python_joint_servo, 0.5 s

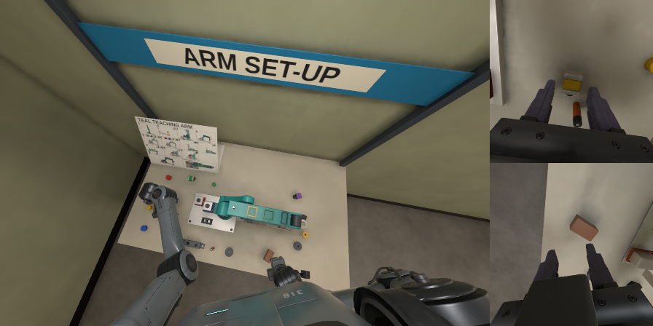R joints -14 34 -89 121 76 -76 -76, 31 -110 874, 0 0 -100, 100 0 0, 45. L joints 10 -7 20 72 44 -75 -82, 426 357 802, 0 0 -100, 34 94 0, 50. Torso joints 596. Base. Camera 215 -11 1704, 36 -7 -93, -19 -98 0
right.servo_j([-0.252, 0.592, -1.557, 2.103, 1.322, -1.320, -1.328])
right.gripper.move(0.045)
left.servo_j([0.181, -0.125, 0.357, 1.256, 0.774, -1.315, -1.437])
left.gripper.move(0.050)
torso.move(0.596)
base.move(0.000, 0.000, 0.000)

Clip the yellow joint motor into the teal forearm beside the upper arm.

left.servo_j([0.213, -0.146, 0.435, 1.162, 0.689, -1.223, -1.409])
